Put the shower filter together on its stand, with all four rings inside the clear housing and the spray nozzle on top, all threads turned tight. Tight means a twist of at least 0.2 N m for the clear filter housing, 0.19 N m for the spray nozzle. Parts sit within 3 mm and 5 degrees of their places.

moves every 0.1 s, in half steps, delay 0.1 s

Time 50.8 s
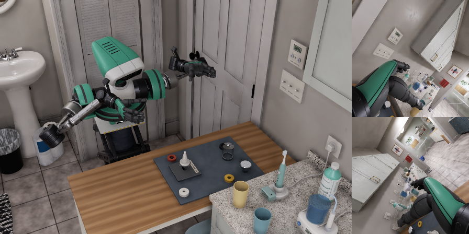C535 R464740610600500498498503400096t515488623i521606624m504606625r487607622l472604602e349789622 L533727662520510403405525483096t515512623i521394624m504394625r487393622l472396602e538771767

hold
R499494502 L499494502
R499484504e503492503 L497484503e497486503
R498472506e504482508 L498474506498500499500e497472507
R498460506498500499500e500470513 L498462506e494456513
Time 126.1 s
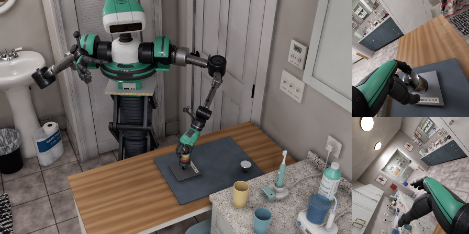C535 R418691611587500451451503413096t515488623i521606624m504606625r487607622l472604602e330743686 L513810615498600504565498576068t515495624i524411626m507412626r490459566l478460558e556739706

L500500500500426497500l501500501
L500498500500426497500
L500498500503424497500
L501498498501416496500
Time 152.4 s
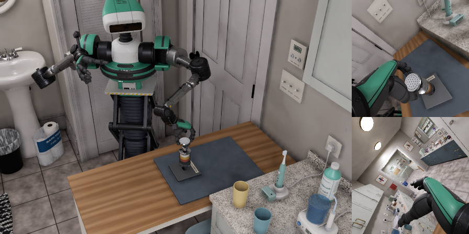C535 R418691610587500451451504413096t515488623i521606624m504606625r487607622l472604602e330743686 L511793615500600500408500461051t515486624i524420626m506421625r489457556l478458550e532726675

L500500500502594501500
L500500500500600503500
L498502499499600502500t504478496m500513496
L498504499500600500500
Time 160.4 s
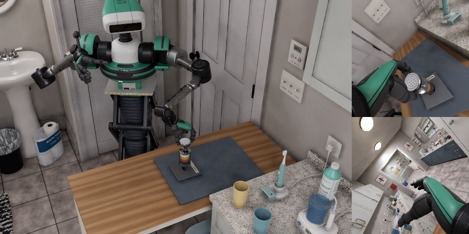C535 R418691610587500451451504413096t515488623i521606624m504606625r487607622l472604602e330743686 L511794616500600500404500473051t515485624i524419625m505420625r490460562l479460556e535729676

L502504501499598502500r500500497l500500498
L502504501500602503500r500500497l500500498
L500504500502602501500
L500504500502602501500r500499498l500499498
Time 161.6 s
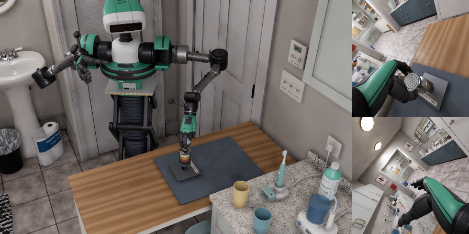C535 R419691610587500451451504413096t515488623i521606624m504606625r487607622l472604602e330743686 L512794616501600500540500592050t513485624i523419625m505420624r490458556l478458551e558732712

L500504503502602504500
L499504504502602504500
L499504504500604503500
L500504503502604504500
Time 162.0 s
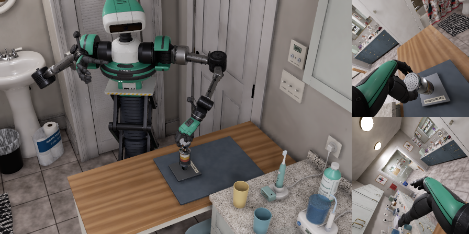C535 R418691610587500451451504413096t515488623i521606624m504606625r487607622l472604602e330743686 L512794615500600498592500540050t513485624i523419625m505420624r490458556l478458551e555733703

L500504503502602504500
L500504503502602504500
L500506503500602503500
L502504501500602503500
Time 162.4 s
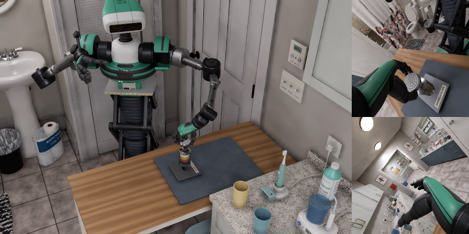C535 R418691610587500451451504413096t515488623i521606624m504606625r487607622l472604602e330743686 L512794615498600498594502466050t513485624i523419625m505420624r490458556l478458551e543735685

L502504501502602501500
L503504503502602501500
L503504503503598503500
L503504503504564501500
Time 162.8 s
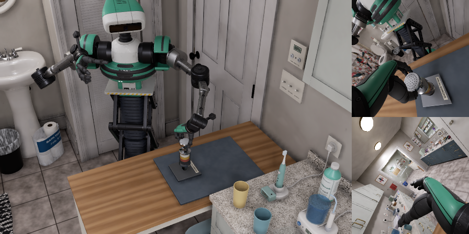C535 R418691610587500451451504413096t515488623i521606624m504606625r487607622l472604602e330743686 L512795615496600500545502411050t513485624i524419625m505420625r490458556l478458551e528737672

hold
L505504504501504498500
hold
hold
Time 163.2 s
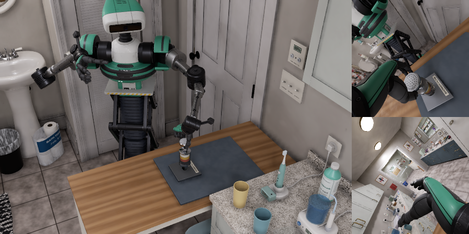C535 R418691611587500451451504413096t515488623i521606624m504606625r487607622l472604602e330743686 L512795615497600500536501407050t513485624i524419625m505420625r490458556l478458551e527737670

L500500500500500500500
hold
hold
hold
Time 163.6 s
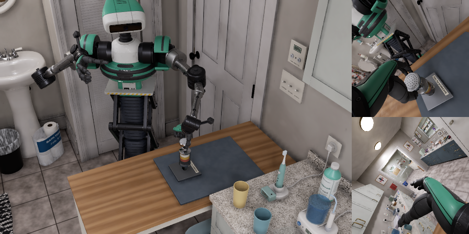C535 R418691611587500451451504413096t515488623i521606624m504606625r487607622l472604602e330743686 L512795615497600500536501407050t513485624i524419625m506420625r490458556l478458551e527737671

L500500500500500500500
hold
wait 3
L503502503503500500500t501489499i499506500m500505500
L506504502t499500500i500501500m500501500
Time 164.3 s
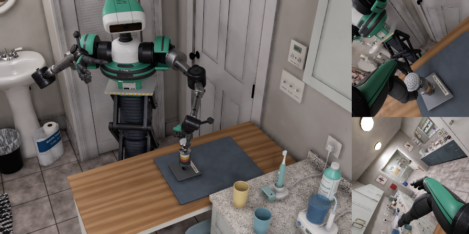C535 R418691611587500451451504413096t515488623i521606624m504606625r487607622l472604602e330743686 L512795615497600500536501407050t513485624i524419625m506420625r490458556l478458551e527737671

L506504502503502500500t500501500i500499500m500499500
L503504503503494500500t501501500i500498500m500498500
L503504503503456500500t501501500i500498500m500498500
L502502501501416498500t501502500i500497500m500497500
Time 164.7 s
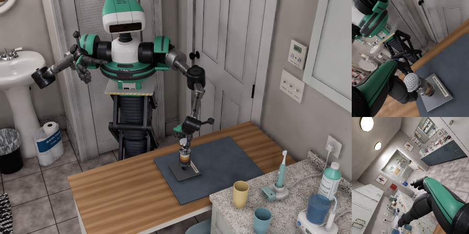C535 R418691611587500451451504413096t515488623i521606624m504606625r487607622l472604602e330743686 L512795615497600501541502409055t512487624i524417626m505418625r490458556l478458551e526737670

L502498501503398497500t502507500i500495500m500495500r500501502l500501501e567502551
L500496503503394497500t502507500i500497500m501495500r500502506l501503503
L499496504501394498500t502505500m501498500l501502505
L497498503501392498500t501501500e577492590
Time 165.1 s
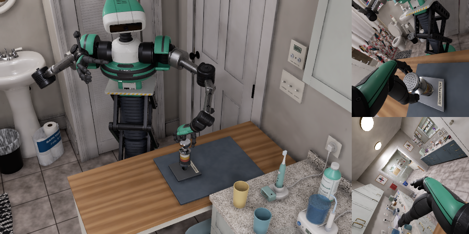C535 R419691611587500451451503413096t515488623i521606624m504606625r487607622l472604602e330743686 L513795615498600502595502470066t514494624i524413626m506412625r490460561l479461554e543738685

L496496502501392498500r500500502l500500502
L497498503501394498500r500500502l500500502
L499498502501396498500r500500502
L499498502501400498500r500500502l500500502
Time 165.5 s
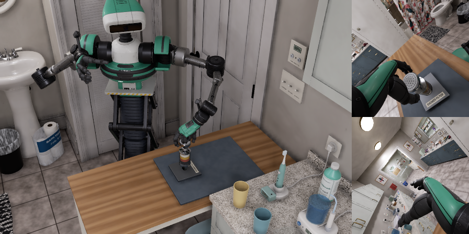C535 R419691611587500451451504413096t515488623i521606624m504606625r487607622l472604602e330743686 L513795616499600502592500538066t515494624i524413626m506413625r490460564l479461557e553736699

L497496500500408500500r500500502l500500502
L497496500498414499500
L499498502500418497500
L500498500503418497500
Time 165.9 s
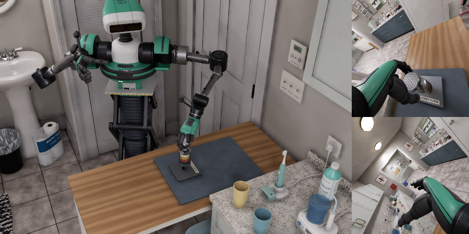C535 R418691611587500451451503413096t515488623i521606624m504606625r487607622l472604602e330743686 L512795616497600502542500591066t515494624i524413626m506413625r490460566l478461559e559734713

L501500498503416497500
L500498497500412497500
L500498500500404497500e487496459
L500496500503398497500
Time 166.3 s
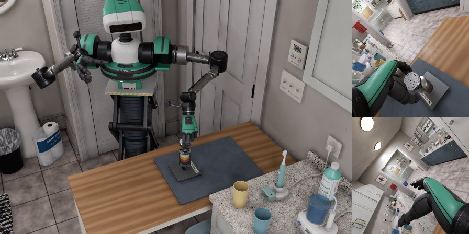C535 R419691611587500451451504413096t515488623i521606624m504606625r487607622l472604602e330743686 L512795616497600502486498599066t515494624i524413626m506413625r490460566l478461559e558735711

L501496498503396497500
L501500498504394495500
L500500500504392495500e449506413
L499498502504392495500
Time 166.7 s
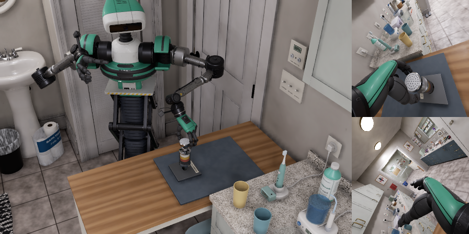C535 R418691611587500451451504413096t515488623i521606624m504606625r487607622l472604602e330743686 L512795616496600501415496552066t515494624i524413626m506413625r490460566l478461559e549735693

L499498502505394497500
L499500502507394498500e438502430
L499500504507394498500e441478440
L499496502505418497500e453474457
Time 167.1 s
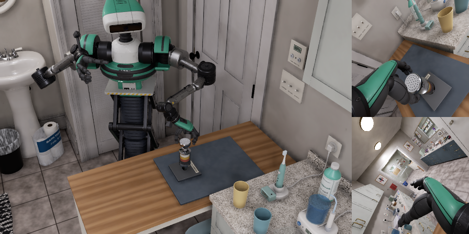C535 R418691610587500451451504413096t515488623i521606624m504606625r487607622l472604602e330743686 L512795616496600501403497476066t515494624i524413626m506413625r490460566l478461559e537735678

L500494500503460497500
hold
hold
hold
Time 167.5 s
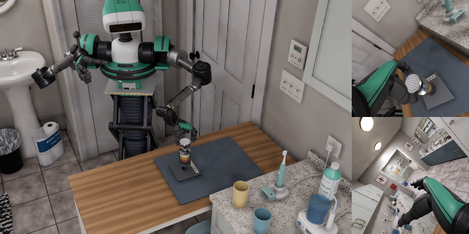C535 R418691611587500451451504413096t515488623i521606624m504606625r487607622l472604602e330743686 L512794616497600501409498459066t515494624i524413626m506413625r490460566l478461559e534733676

hold
Lt500496500i500502500m500503500
L497500500498500496500t500491500i500508500m500508500
L494500501497500495500t500489500i500511500m500511500
Lt500497500i500499500m500499500
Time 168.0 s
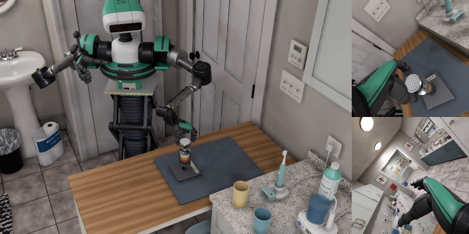C535 R418691610587500451451504413096t515488623i521606624m504606625r487607622l472604602e330743686 L512794616498600501409499459060t515491624i524415626m506416625r490460566l478461559e534733675

Lt501492500i500499500m500499500r500500498l501500498
L502502501t501484499i499503500m500502499r500500497
L502502501500508500500t501480497i499507499m500507498r500500497l501499497
L504502501500542500500r500500497
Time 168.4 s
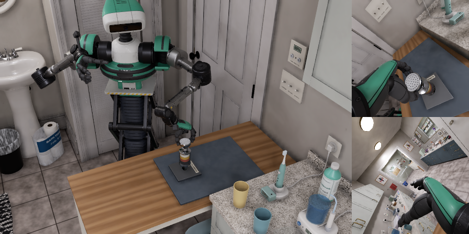C535 R418691610587500451451504413096t515488623i521606624m504606625r487607622l472604602e330743686 L511794616499600500408499460052t515486625i523419626m506420625r490460564l479461558e534733675

L504504501500580500500t501477495i499512498m500511498r500500497l501500498
L504502501500598500500t501478496r500500497l500500498
L504502501500602500500r500500497l500500498
L503504500502602501500l500500498
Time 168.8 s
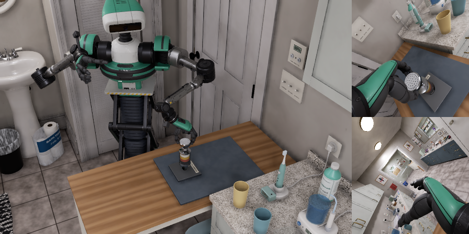C535 R418691611587500451451503413096t515488623i521606624m504606625r487607622l472604602e330743686 L511795616500600500401500517050t515485624i523419625m506421625r490460560l479460555e544732685

L500504500502602501500r500499497l500499498
L500504500500602503500
L499504502500602503500
L496504502500602503500r500499499l500499498
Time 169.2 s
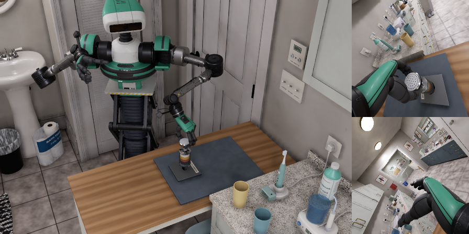C535 R419691611587500451451503413096t515488623i521606624m504606625r487607622l472604602e330743686 L512795616500600501440499580050t515485624i523419625m506421625r490459557l479459552e554732701

L496506502502602501500
L497506503502604501500
L499504504502604504500r499499499
L498504506502604504500
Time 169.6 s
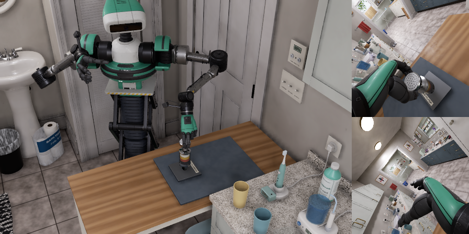C535 R419691611587500451451503413096t515488623i521606624m504606625r487607622l472604602e330743686 L512794616501600501511499599050t514484624i523418625m506420625r490458557l478458551e558733712

L499504504502602504500
L499506504502602504500
L499504504502604504500
L500504503500604503500
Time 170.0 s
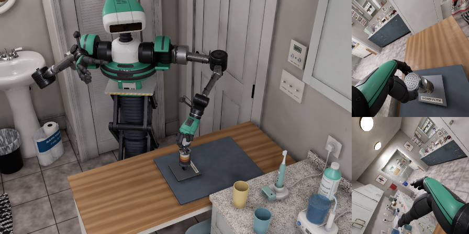C535 R418691610587500451451504413096t515488623i521606624m504606625r487607622l472604602e330743686 L513795615501600500569500572050t513484624i523418625m506420625r490458556l478458551e558733709

L500504503500604503500
L499504504500596503500
L500504503502572504500
L503504503503548503500
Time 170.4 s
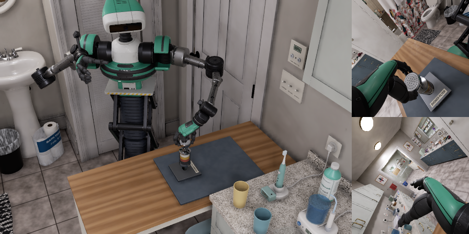C535 R418691610587500451451504413096t515488623i521606624m504606625r487607622l472604602e330743686 L512795615499600499600501500050t513484624i523419625m506420625r490458556l478458551e549736692

L502504504502538501500
L503504503502536501500
L503504503502534501500
L503506503502538501500
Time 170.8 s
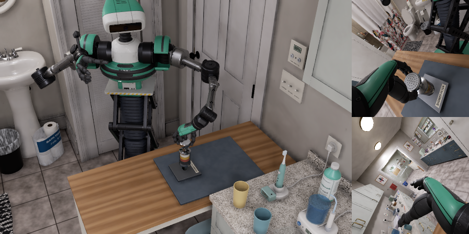C535 R418691611587500451451504413096t515488623i521606624m504606625r487607622l472604602e330743686 L512795615498600500596502472050t513484624i523419625m506420625r490458556l478458551e543737685

L504506501502560501500
L504504501502586501500
L504504501502598501500
L504506501502600501500
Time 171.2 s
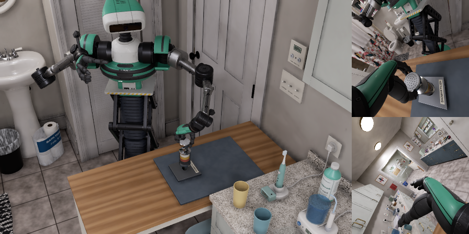C535 R418691611587500451451504413096t515488623i521606624m504606625r487607622l472604602e330743686 L512795615498600500576502435050t513484624i523418625m506419625r490458556l478458551e535738677

L506504502502572501500
hold
L507504501503506500500
hold
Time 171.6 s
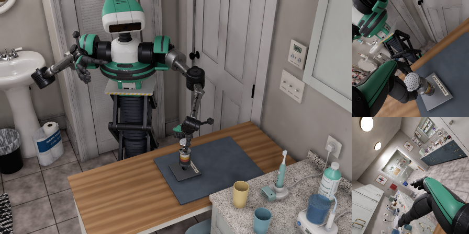C535 R418691611587500451451504413096t515488623i521606624m504606625r487607622l472604602e330743686 L512795615498600501536502407050t512484624i523418625m506419625r490458556l478458551e526738670

hold
L501500498500500500500
hold
hold
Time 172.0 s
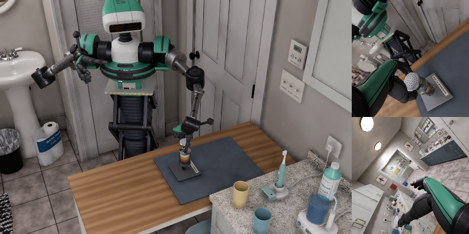C535 R418691611587500451451504413096t515488623i521606624m504606625r487607622l472604602e330743686 L511795615498600501535501406050t513484624i524418625m506419625r490458556l478458551e526738670

hold
hold
L500500500500500500500
hold
hold
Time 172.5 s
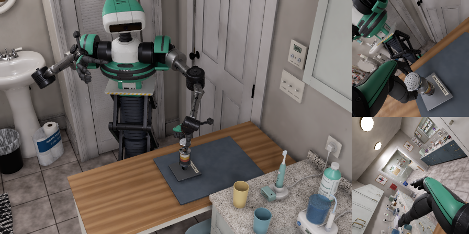C535 R418691611587500451451504413096t515488623i521606624m504606625r487607622l472604602e330743686 L511795615498600500535501406050t513484624i524418625m506419625r490458556l478458551e526738670

hold
L500500500500500500500
hold
hold
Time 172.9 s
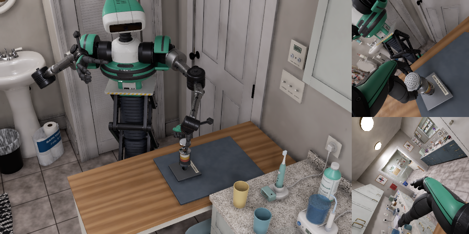C535 R418691611587500451451504413096t515488623i521606624m504606625r487607622l472604602e330743686 L511795615498600500535501406050t513484624i524418625m507419625r490458556l478458551e526738670

hold
L504502501503500500500t502485498i499508500m500508499r500499500
L509504502t501496500i500502500m500502500r500499500
L509504502503500500500t500501500i500499500m500499500r500501500
L507504501503494500500t501502500i500499500m500499500r500501500
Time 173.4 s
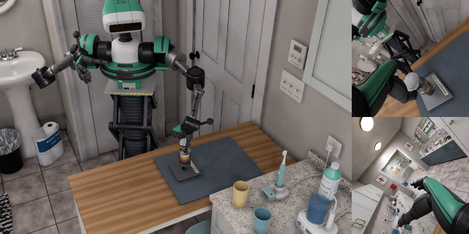C535 R418691611587500451451504413096t515488623i521606624m504606625r487607622l472604602e330743686 L512795615498600501535501406052t512485624i523417625m506418625r490457556l478458551e526738670

L506506502503458500500t501502500i500498500m500499500e518500512
L506504502503416497500t501502500i500498500m500498500
L503500503503398497500t501508500i500494500m500494500r500500502l500501501
L500498503501394498500t501507500i500496500m500495500r500500504l500501503e580498567
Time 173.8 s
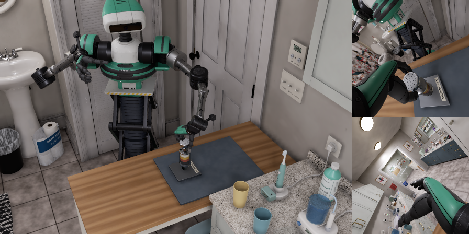C535 R419691610587500451451504413096t515488623i521606624m504606625r487607622l472604602e330743686 L513796615498600502576503435060t513488624i524414625m506414625r490458557l478459551e534739676

L499496504501392498500t501505500i500498500r500501503l501502506
L497496503501392498500t501502500i500501500m500501500r500501506
L497498503501392498500l500501502
L500498503501392496500r500501504l500500502
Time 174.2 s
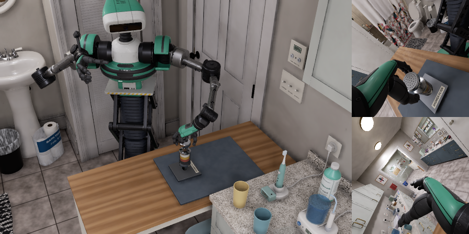C535 R418691611587500451451504413096t515488623i521606624m504606625r487607622l472604602e330743687 L513796615499600502600501510067t514494624i524412625m506412625r490459563l479461556e550737694

L500496503500394497500r500500502
L497498503500398497500r500500502
L497498503501406498500l501500502
L497498500501414498500
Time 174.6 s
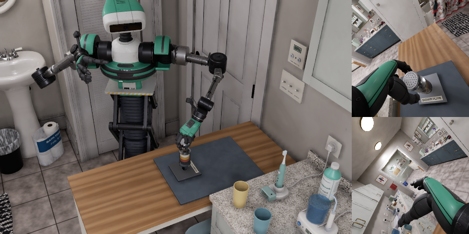C535 R419691611587500451451503413096t515488623i521606624m504606625r487607622l472604602e330743686 L513796616499600503566499575066t514494624i524412625m506413625r490460565l478461558e557735709

L500498500500418497500
L500498500500418497500
L500498500500416497500
L501498498500410497500e495498478
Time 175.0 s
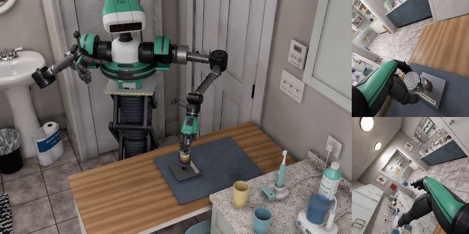C535 R418691611587500451451504413096t515488623i521606624m504606625r487607622l472604602e330743686 L513796616498600503519498598066t514494624i524412625m506413625r490460566l479461559e559734713

L501498498500404497500
L501496498501398496500
L500498500502394494500
L500498500502394494500e456500414
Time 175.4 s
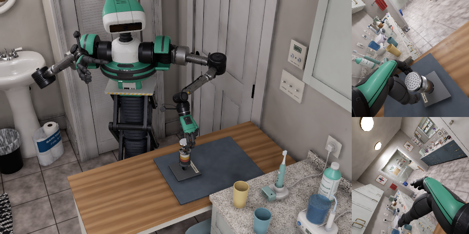C535 R418691611587500451451504413096t515488623i521606624m504606625r487607622l472604602e330743686 L513795616497600502440497580066t514494624i524412625m506413625r490460566l479461559e554735701

L500498500504394495500
L502498501504394495500
L500500503504394495500
L499500504505394497500e440504434
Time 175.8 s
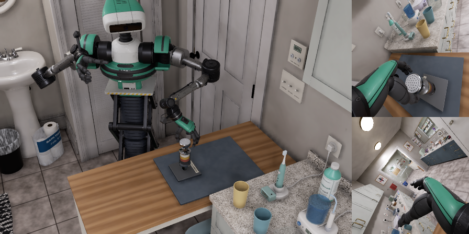C535 R418691611587500451451504413096t515488623i521606624m504606625r487607622l472604602e330743686 L513795616498600501401498514067t514494624i524412625m506413625r490460566l479461559e543737684

L497500503505394497500e441482442
L499498502503420497500t501499500e456476459
L500496500501464498500
L502498501503492500500
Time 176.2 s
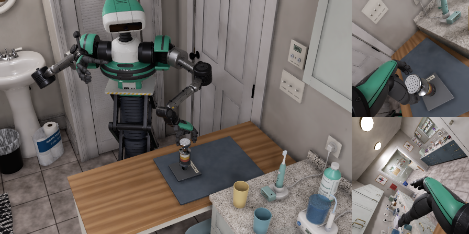C535 R418691610587500451451504413096t515488623i521606624m504606625r487607622l472604602e330743687 L513795616498600501408499460067t514494624i524412625m506413625r490460566l479461559e535734676

hold
hold
L497500500498500499500i500506500m500506500
L493498499497500497500i500512500m500512500
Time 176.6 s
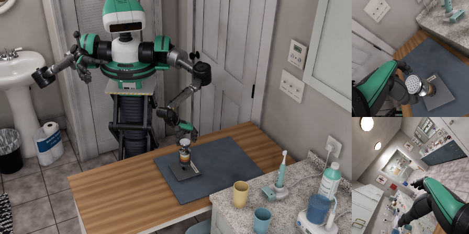C535 R418691611587500451451504413096t515488623i521606624m504606625r487607622l472604602e330743687 L513795616499600502409499459066t515495624i524414625m506414625r490460566l479461559e534734676

L494498501497500497500t500497500i500499500m500501500
L497498500t500489500i500501500m500501499r500500499
Lt501480499i500504500m500504499r500500497l500500498
L500500500500502500500t500499500i500505500m500505500r500500501l500500501
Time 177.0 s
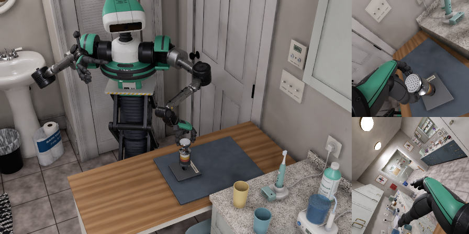C535 R418691611587500451451504413096t515488623i521606624m504606625r487607622l472604602e330743687 L512795616500600500409500459055t515489624i524419626m506420625r490460565l479461559e534734675

L503500500500528500500t500502500i500505500m500504501r500500501l500500501
L504500501500566500500t500494500i500503500m500502500l500500501
L502502501500592503500t501484499i499507499m500505499r500500498l500500498
L499504502500600503500t501475496i499510498m500508497r500500497
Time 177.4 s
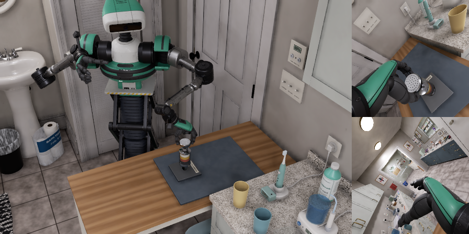C535 R418691610587500451451504413096t515488623i521606624m504606625r487607622l472604602e330743687 L512795616500600500400500491053t515490624i524422626m506422625r490460566l479461559e537733678

L499506502499602502500t501476496r500500497l501500497
L500506503502602501500t501476496i499512498m500510497r500500497
L502504501502602501500m500510498r500500497l501499498
L499504502500602503500r500500497l501499498
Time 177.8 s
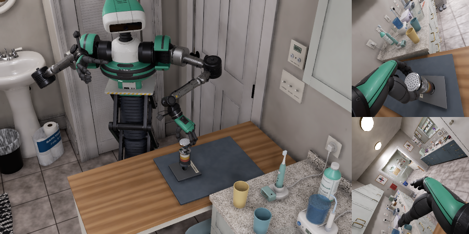C535 R418691611587500451451504413096t515488623i521606624m504606625r487607622l472604602e330743687 L512795616500600501428500570050t516486624i524421625m506422625r490460562l479460556e551732696

L499506502500602503500r500500497l500500498
L499506504500602503500l500500498
L499506504503602503500r500499497l500500498
L499506504503602503500
